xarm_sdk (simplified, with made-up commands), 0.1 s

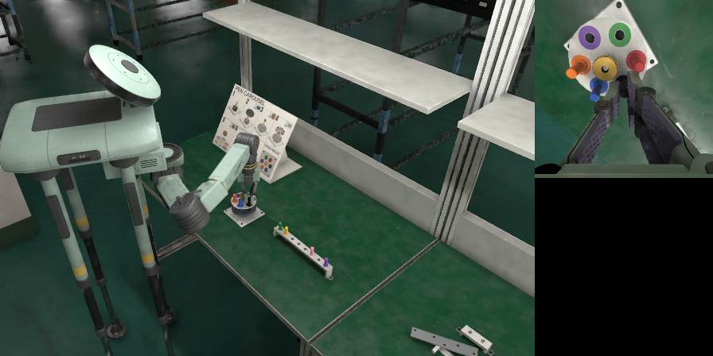R 510 -86 902, 0 0 -100, 98 -19 0, 8. Base. Camera 199 -1408 2013, 22 77 -60, 96 -28 0
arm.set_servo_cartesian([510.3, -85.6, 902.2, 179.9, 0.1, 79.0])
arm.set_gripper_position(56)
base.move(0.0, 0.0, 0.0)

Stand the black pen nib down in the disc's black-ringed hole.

arm.set_servo_cartesian([510.3, -85.6, 901.2, 179.9, 0.1, 79.0])
arm.set_gripper_position(165)
